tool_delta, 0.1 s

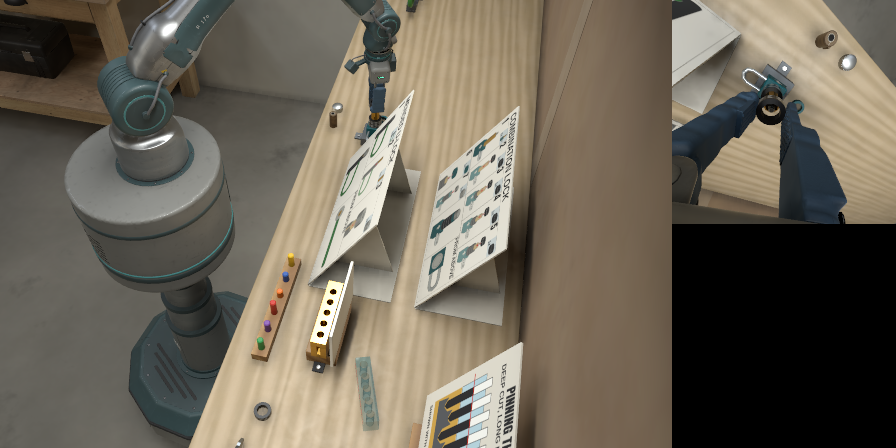R 92 1067 1312, -1 100 9, -9 -9 99, 32. Base. Camera 1200, -1 77 64, 100 1 0

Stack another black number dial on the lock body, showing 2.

R499499509500500500489 B500500500
